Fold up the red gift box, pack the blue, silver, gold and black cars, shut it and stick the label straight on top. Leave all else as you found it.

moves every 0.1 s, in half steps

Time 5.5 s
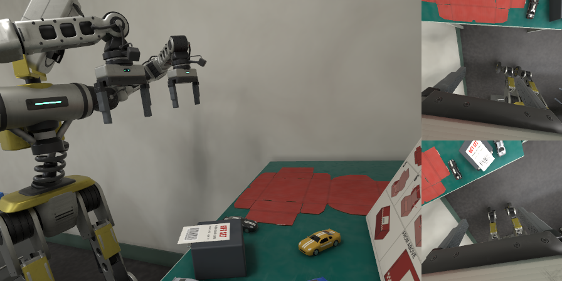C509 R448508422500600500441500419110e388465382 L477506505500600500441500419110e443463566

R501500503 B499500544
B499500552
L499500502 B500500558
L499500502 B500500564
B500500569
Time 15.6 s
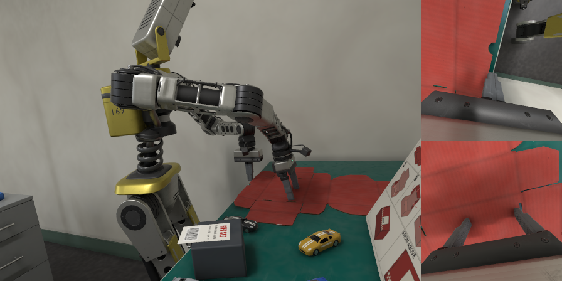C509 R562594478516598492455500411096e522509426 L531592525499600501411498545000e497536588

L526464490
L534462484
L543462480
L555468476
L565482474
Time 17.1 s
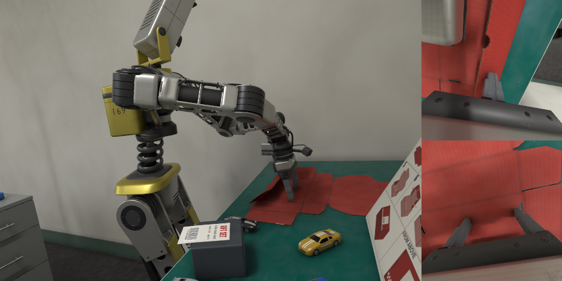C509 R562594478515599492455500411095e522509426 L557587514497600501411497546000e515538571

L497506501
hold
hold
hold
R501512498
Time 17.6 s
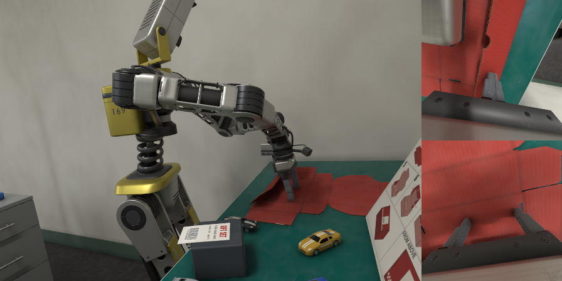C509 R562594478516598492455500411096e522509426 L557587514498600500411498546000e514538571

R501520498
hold
hold
R501520498
hold
hold
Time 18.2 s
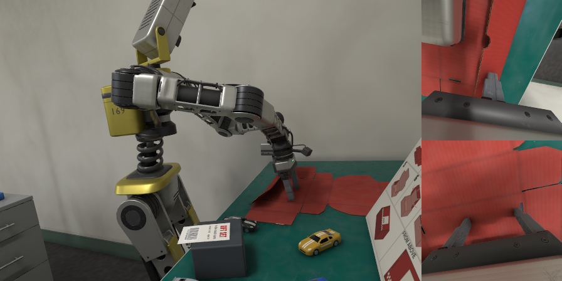C509 R562594478516598492455500411096e522509426 L557587514498600501411498546000e514538571

R501522498 L510512499499502502500
R501524498 L520516497498504499500
L530520496
L538524494
L539528492
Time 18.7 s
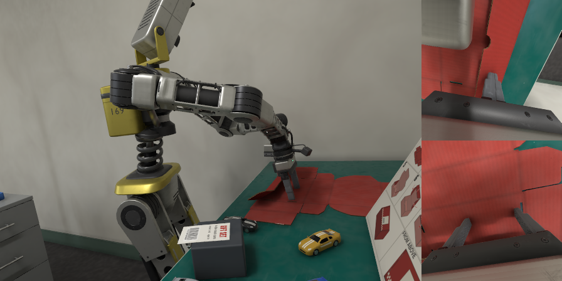C509 R562594478516598492455500411096e522509426 L560588513497600500412497548000e516538568

L536530493
L531528494
hold
hold
hold
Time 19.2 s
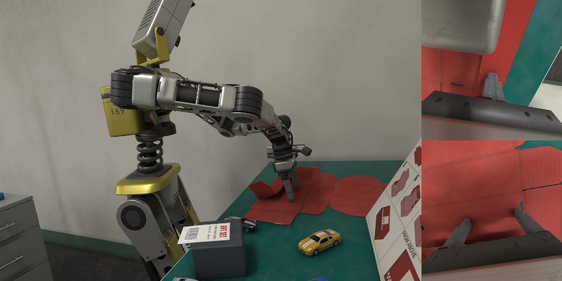C509 R562594478516598492455500411096e522509426 L562590512497600500412497548000e517539566

R507506499499500502500 L499502502501500503500
hold
hold
hold
hold
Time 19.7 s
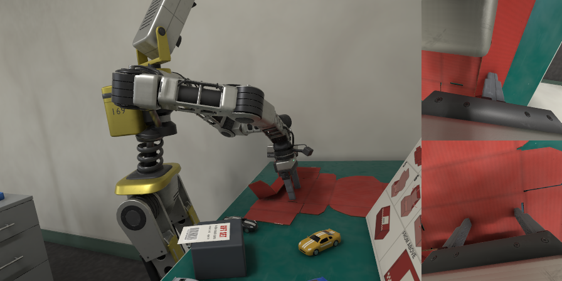C509 R563594478516598492455500411096e522509426 L562590512496600500412496548000e517538566

hold
R501508498 L492500510501502498500
R501512498 L482492520500502496500
L465488533500500496500
L454486541500500496500
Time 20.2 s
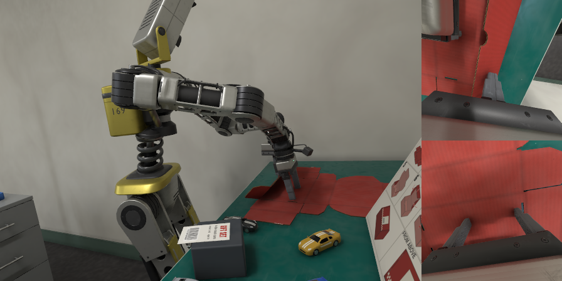C509 R563594478516598492455500411096e522509426 L557587517499600500413499549000e514538572

L441494549499496497500
L437506556500492500500
R501512498500498500500 L460524567500492500500
R501512498500496500500 L490536572
R501512498500494500500 L504534559
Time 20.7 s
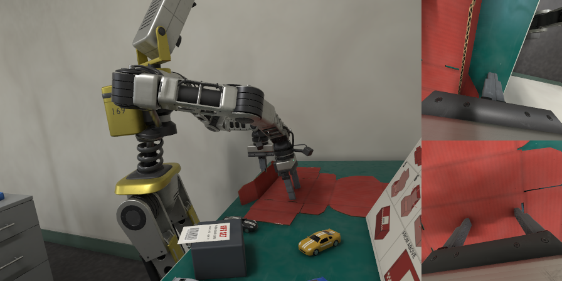C509 R563594478516598492456500410096e522509426 L547591535501600500411501545000e501533589

R501512498500490500500 L505524540
R501514498500490500500 L504512521
R501514498498492499500
hold
R499514497500494500500
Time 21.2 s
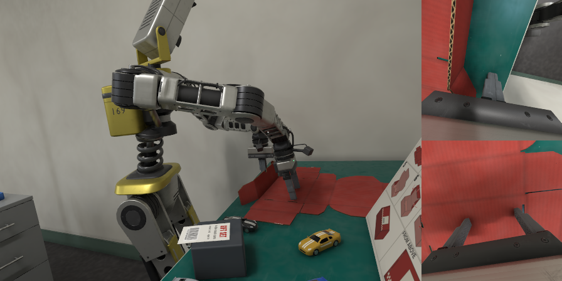C509 R563594479517598492460500408096e522509426 L547594538501600500411501545000e499531591

hold
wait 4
L503504499
hold
hold
hold
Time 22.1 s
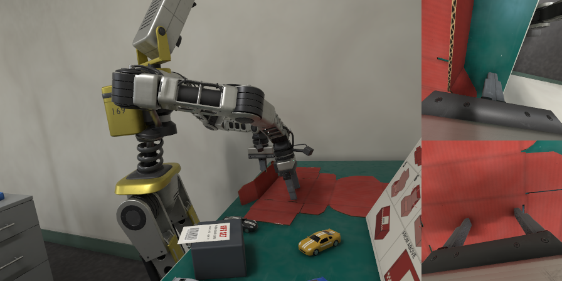C509 R563594479517598493460500408096e522509426 L548594538501600500411501545000e499531591

L516500504499502502500
L533500511499506502500
L550500517500508500500
L559500517500508500530
L555500508502506501500
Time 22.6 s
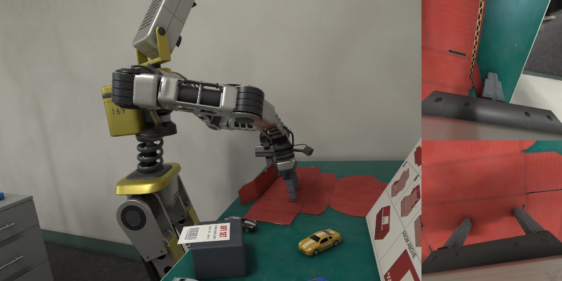C509 R563594479517598493460500408096e522509426 L557594541500600500413500549010e503531588

L544502495500504500540
L531502474500502500530
L516500454500500500508
L502500439
L490502432500500500479
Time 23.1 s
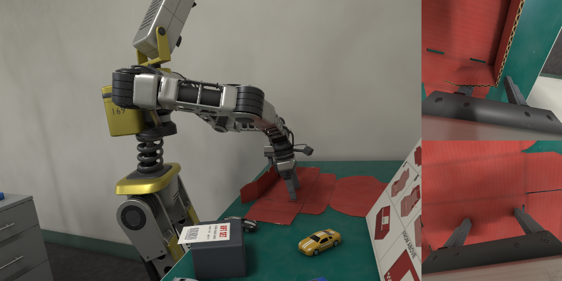C509 R563594479517598493460500408096e522509426 L564594533499600500414500551057e510534580

L477500435
R499512497 L467502440500500500472
R499510497 L467502456
R498506499 L472500464497500498494
R498498499 L480502482497500501490
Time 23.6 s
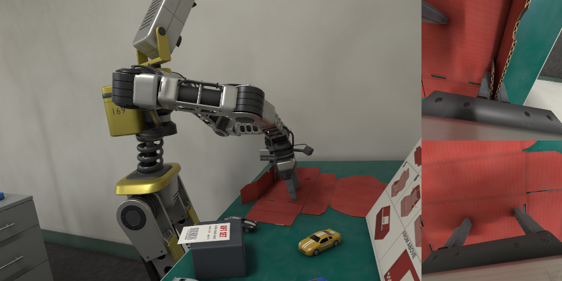C509 R563594478517598493461500408095e522509425 L557594521500600501413500550009e510538575

R500490500500502500500 L483502489
R504488497500512500500 L487502495499500502500
R507494492500518500500 L487502495499494502500
R511500492500504500500 L485502494499488502500
R511500497500488500500 L482502492499482502500
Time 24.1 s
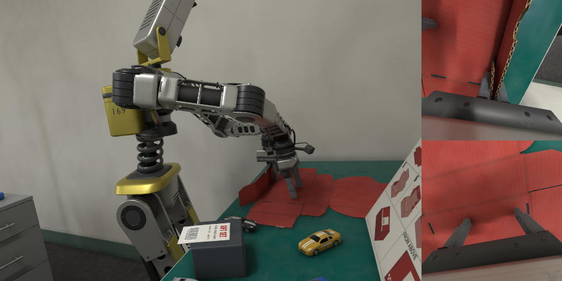C509 R565593477516598492455500410096e522508425 L553594518500600501411500545008e509539575

R511500501500480500500 L480502491497478501500
R511500501500478500500 L482502492497478501500
R508500502500482500500 L483502493499482502500
R506500501500488500500 L490502494499488502500
L495502497499494502500
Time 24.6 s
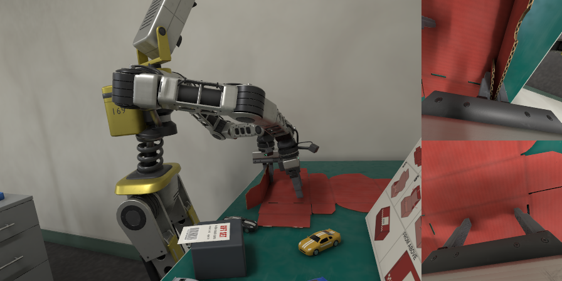C509 R567592477517598495471500404096e522508425 L549594516500600500404500529008e507542575

R500504500 L497502498499498502510
R500510500 L498502499499498502505
R500514500 L500498500499498502521
R500518500e500504509 L510486503
R500518500 L516468504500500500511
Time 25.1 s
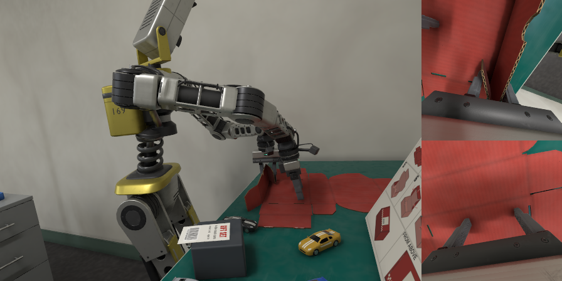C509 R567594477517598495471500404096e522509426 L549592516499600500404499528035e507541575

L515440506
L512416507500500500504
L511416509498496499500e527466513
L512430507496488500506e529456518
L522460505495476502500e524458518
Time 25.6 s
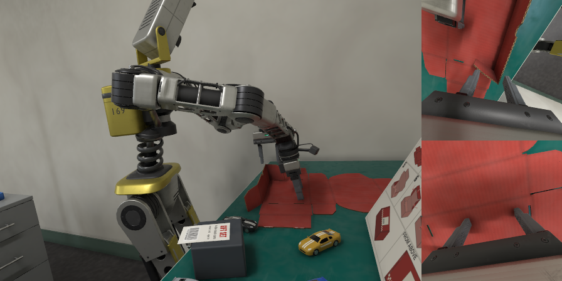C509 R567594477517598495471500404096e522509426 L552573518501600499403501523052e513533578

L531486501493468501505e515474510
L536496502491464500500
L537498504491464500506
L537498503491464500500
L536498502492464498506
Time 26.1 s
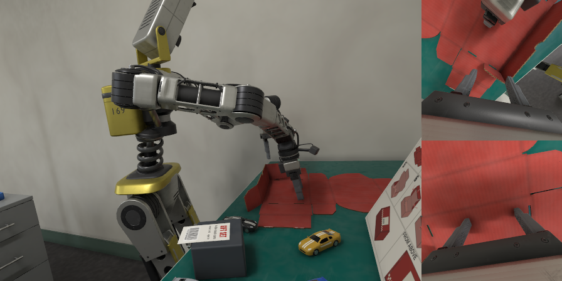C509 R567594477517598495471500404096e522509426 L561570519502600491400501490063e516531578

L536498502490464497500
L535498503489464499506
L537498504491464500500
L537498503492464498506
L537500503494464499500
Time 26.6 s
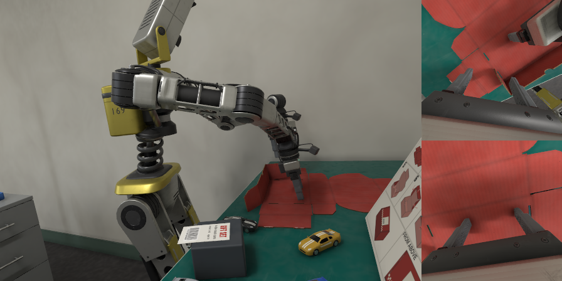C509 R567594477517598495471500404096e522509426 L570569519508598484410501457081e516532577

L537506503496464500506
L541512500496464500500
L543518501497464501506
L544522499498464503500
L544524499498462503506
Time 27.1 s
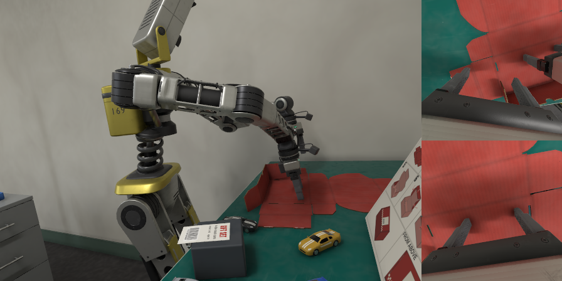C509 R567594477517598495471500404096e522509426 L581572519512598485430498429093e519534571

L544526499499462502500
L544524499499464502506
L544524499499464502500
L544528499501464503505
L541534500501466503500
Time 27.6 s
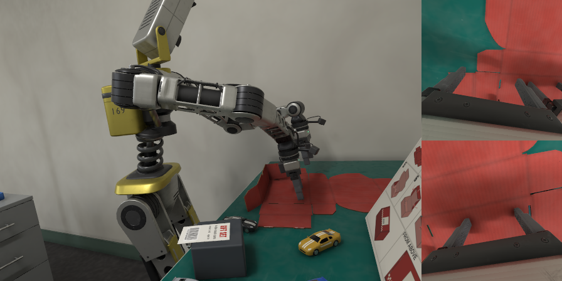C509 R567594477517598495471500404096e522509426 L593579519514598489459496409110e523534562

L538542501499472502500
L531552501500484500500
L521554500
L510536499
L504514500
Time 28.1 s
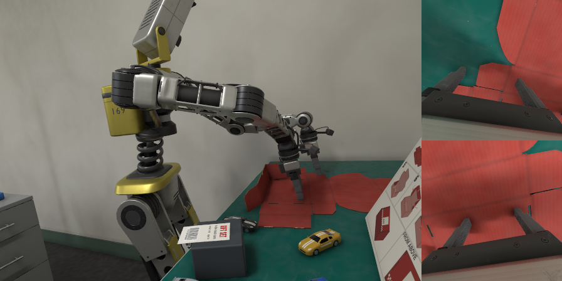C509 R567594477517598495471500404096e522509426 L599591519515598491472495404110e526535554

hold
hold
hold
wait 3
R500522500 L496506486500502500500
R500526500 L490510474500506500500
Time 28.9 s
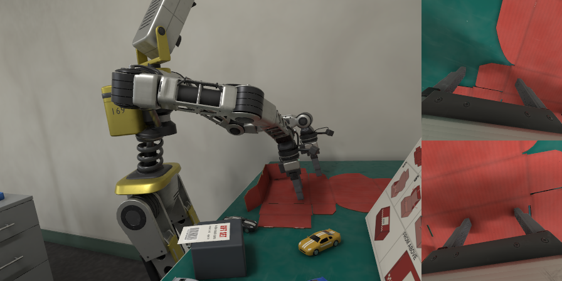C509 R567594477517598495471500404096e522509426 L599591518515598491471496404110e525535554

L491514475
L498516487
L501516494
L502516497
L499512490
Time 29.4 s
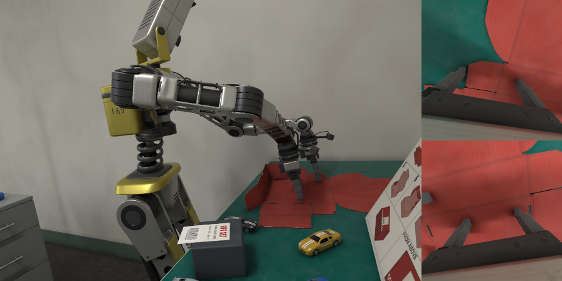C509 R567594477517598495471500404096e522509426 L597594514515598491469496405110e525537552

L497508485
L497506485
L498504487
L498496487
L497486485
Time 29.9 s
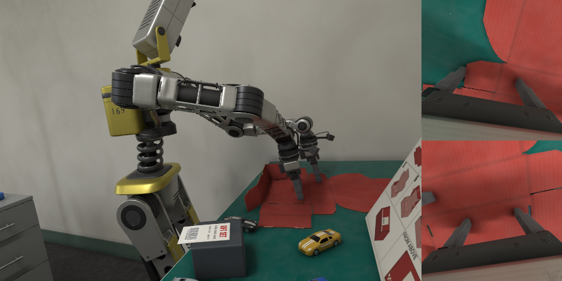C509 R567594477517598495471500404096e522509426 L597594513516598492470497405110e525537551

L496476482
L496472479
L494470474
L492468468
L489468457
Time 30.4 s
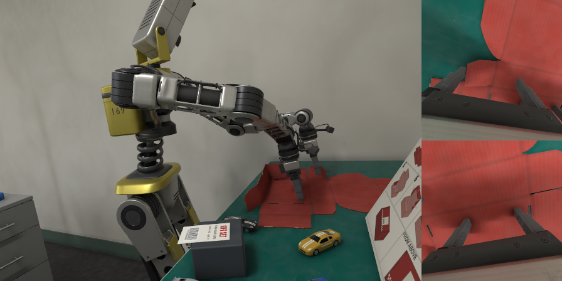C509 R567594477517598495471500404096e522509426 L596585511516598493470498405110e526535552

L487472449494502503477
L484490443
L486502451496500503460
L491514463499500502460
L494522474499500502460
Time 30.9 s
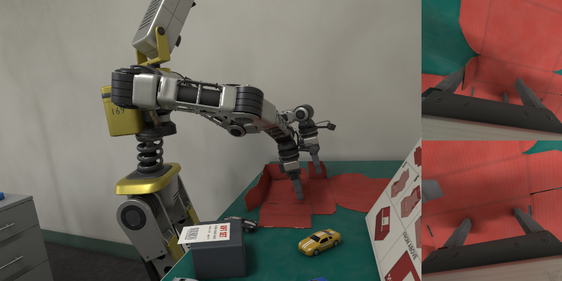C509 R567594477517598495471500404096e522509426 L592582498515598491469496405092e527536546

L496536482497500501460
L496546482497500501463
L497544485
L498536487
L499522493
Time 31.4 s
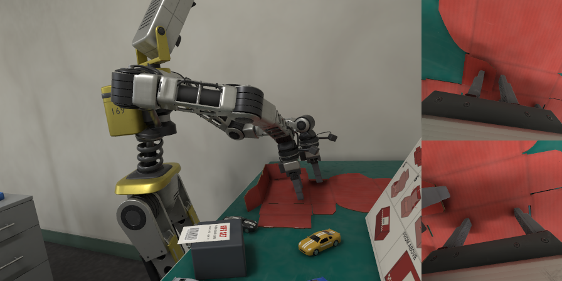C509 R567594477517598495471500404096e522509426 L591592494515598490469495405033e525539542

R498524499
R494514494 L503506499500500500500
R488502484500502500503
R491492463502504501500
R503484442503504499505 L501504503500500500503
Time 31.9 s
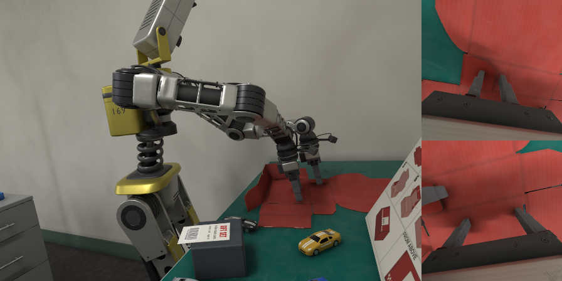C509 R566593474517598495470500405099e522508421 L590592494515598490469495405033e525539542

R520484427503504499500 L491502504
R533494416504502500504 L475502511500500500506
R537498413e490490444 L453498519e475518545
R532498417503500499500 L436494524500500500526
R524498440 L425500524504500500500
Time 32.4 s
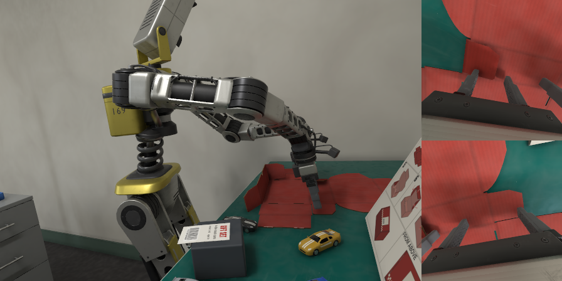C509 R573591451518598498469503405108e520505405 L581591497515598491469496405068e520543550

R514500462 L425510520507500499500
R508502482 L450518511505500498500
R504502493501500498500 L479524504
R500502500 L496524500
L500526500502500501503
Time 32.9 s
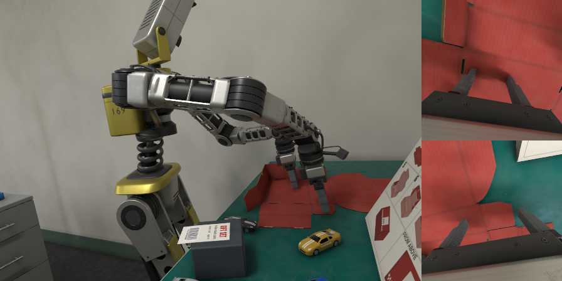C509 R575591446519598498469505405108e519505402 L570594500517598494469500405068e513546556

L500528500
hold
hold
hold
L498528499499500502500
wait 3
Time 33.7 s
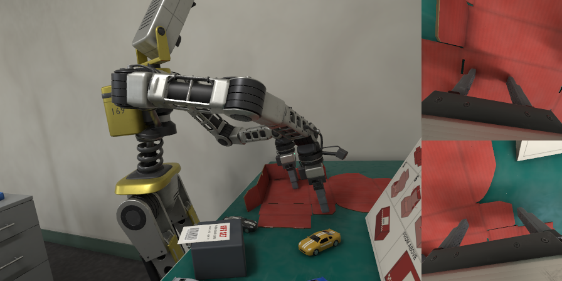C509 R575591446519598498469504405108e519505402 L570594500517598495469500405069e513546556

hold
R504502500
R504504500
R504504500
hold
hold
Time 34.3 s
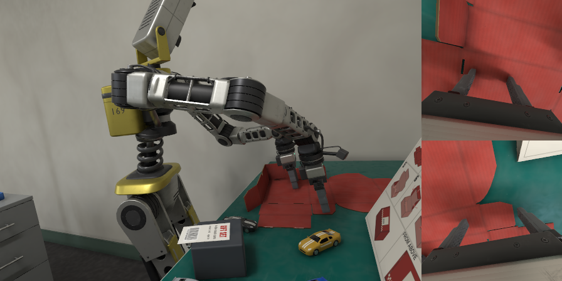C509 R575591446519598498469504405108e519505403 L570594500517598495469500405069e513547556

R500512500 L500530500
R500520500 L500532500
R503522499
R503518502
R506512510
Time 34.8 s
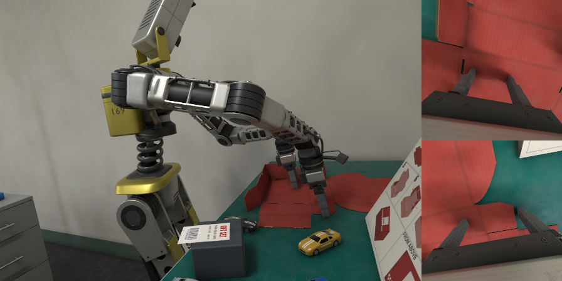C509 R575594446519598498468504405108e518507404 L570594500517598495469500405069e513546556

R506508517
R507508520
R507506513
R506498510504498500500
R505488512
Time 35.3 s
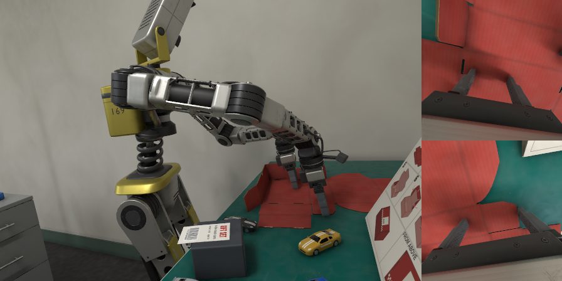C509 R576594448518598497469503405109e519508406 L570594500517598495469500405069e513546556

R507476513
R508468518e504476497
R510466524e507476504
R511466529e507480508
R514466540
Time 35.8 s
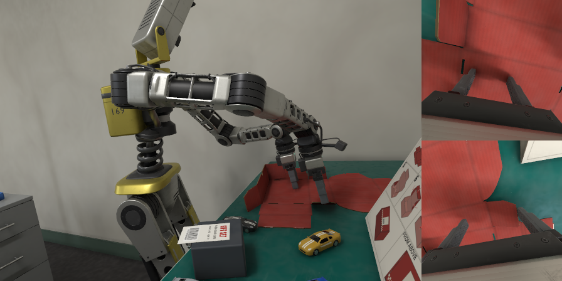C509 R577585450518598496468502405109e520503406 L570594500517598495469500405069e513546556

R517468551505498498494
R520486559505498498500
R520504555504500500494
R515514538503500499500
R511522525501500498494
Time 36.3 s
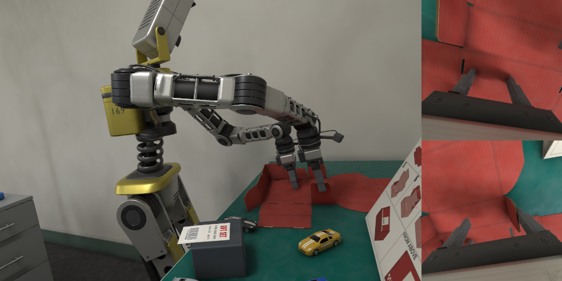C509 R580583463518598498469504405092e523503416 L570594500517598495469500405069e513546556

R510536519
R510546519502500501494
R509546517
R508538514500500500494
R505524507
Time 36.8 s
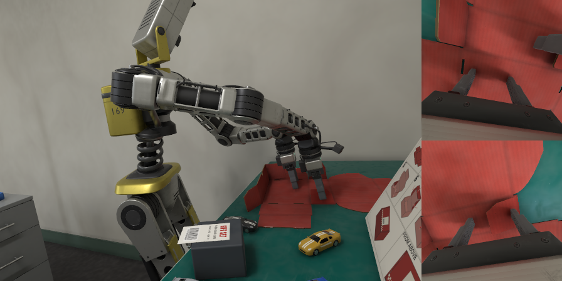C509 R582592467518598498469504405080e522510425 L570594500517598495469500405069e513546556

R503510502500500500494
hold
R502504501502500501494
hold
R503500499500500500494
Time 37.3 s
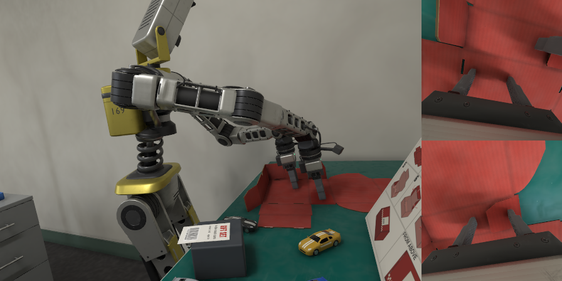C509 R582593467518598498469504405063e522511425 L570594500517598495469500405069e513546556

R501488494
R499476486500500500494e505472471
R496464470
R491462458501500503494
R492476448498500508500
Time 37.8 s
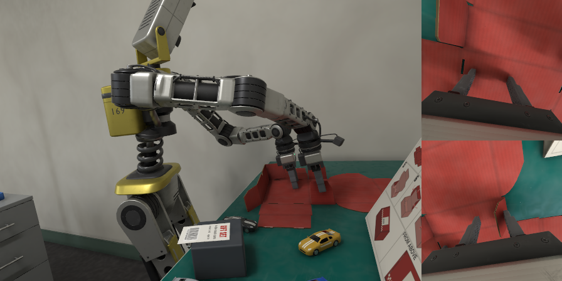C509 R579584460518598498469504405051e522504415 L570594500517598495469500405069e513546556

R496494445496500511494
R500504454498500512500
R502508467500500509494
R505508482500500504500
R503504495499500502494
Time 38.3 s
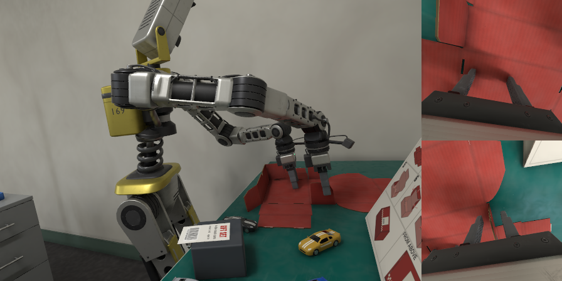C509 R579584450511599497469500405033e521504410 L570594500517598495469500405069e513546556

hold
R504504500500500500494
R504504500
R502504501500500500494
hold
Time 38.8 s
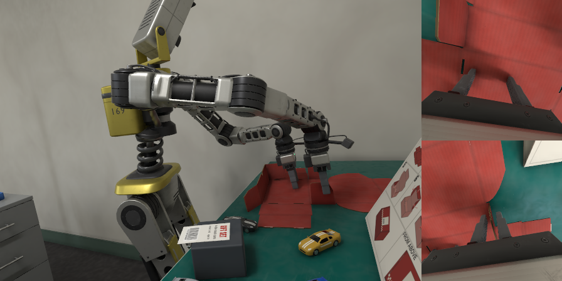C509 R579584451511599496469500405021e521504410 L570594500517598495469500405069e513546556

R504502500499500502494
R504502500
R502504501502500501495
R503504499
R503504499500500500497
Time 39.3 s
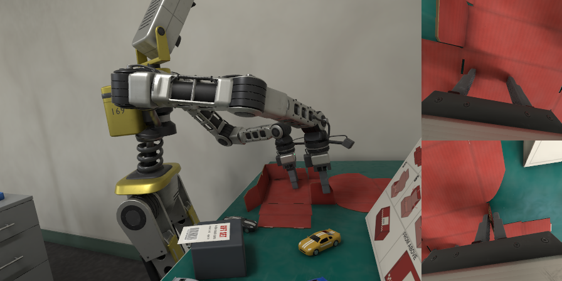C509 R579584450511599497469500405004e521504410 L570594500517598495469500405069e513546556

hold
R503504499499500502497
hold
hold
hold
hold
R502504497499500502504
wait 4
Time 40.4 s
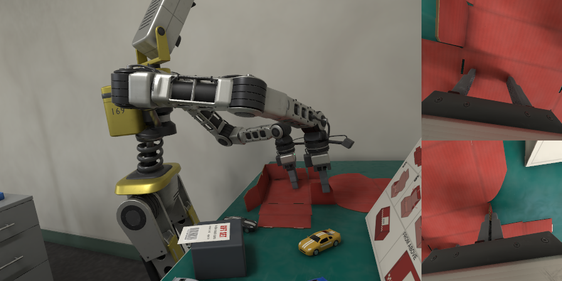C509 R579584451511599498469501405002e521504410 L570594500517598495469500405069e513546556

R490496501497500501500
R476486505497500498500e499476481
R462482511497500496500e501470478
R453484515497500498504
R445490520497498498504
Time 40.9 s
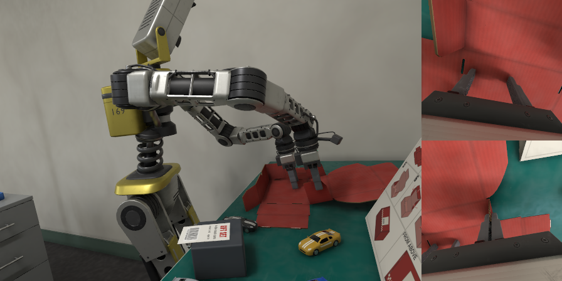C509 R573581452518598495468501405003e521499405 L570594499516599494468500405070e513547556

R442496523498498499504
R439508523500498500500
R442520523499496502500
R444534522499498502500
R445546520499498502500
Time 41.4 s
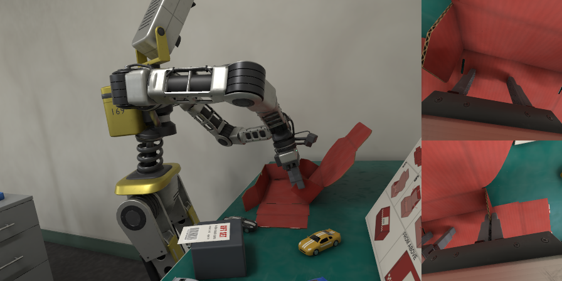C509 R561581456526596491468500405003e520497402 L570594499516598494468500405070e513547556

R454554518501498503500e500524509
R468558512501498503500e500524512 L501530503499498502497
R482556508 L500518504500498500500
R494548503 L496500507499498497494
L490466510497498494500
